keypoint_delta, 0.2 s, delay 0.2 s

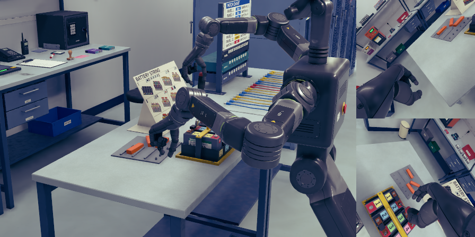R 80 486 1980, 28 96 -1, -96 28 4, 38, tips 15 20 124, 24 73 125, 6 74 125, -9 40 65, -21 39 59. L -36 591 1451, 0 100 0, 81 0 -58, 6, tips 16 -32 124, 16 -62 126, 6 -43 74, -10 -40 66, -22 -39 59. Base. Camera 792, 0 31 95, 100 0 0

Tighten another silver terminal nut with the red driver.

R506499482481501563494500506t500499500i500499500m500500500r500501500l500500500 L499500500505501498497501503t500500500i500500500m500500500l500500499 B500500500
